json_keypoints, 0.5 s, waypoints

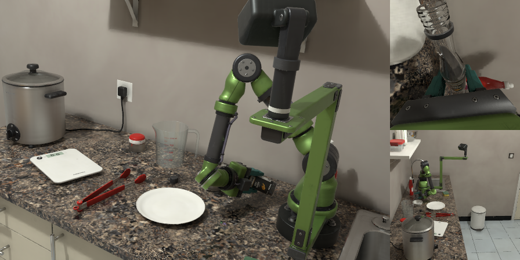R 194 -68 62, -31 -89 -32, -14 -29 95, 47. Camera -173 999 625, 46 -82 -35, -86 -51 8
{"arm": {"points": [231.4, 39.3, 100.6, 198.3, -58.2, 30.7, 189.1, -77.6, 93.7]}}

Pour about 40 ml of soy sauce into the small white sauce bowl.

{"arm": {"points": [234.1, 39.9, 103.3, 194.1, -60.4, 43.7, 191.7, -75.8, 98.5]}}
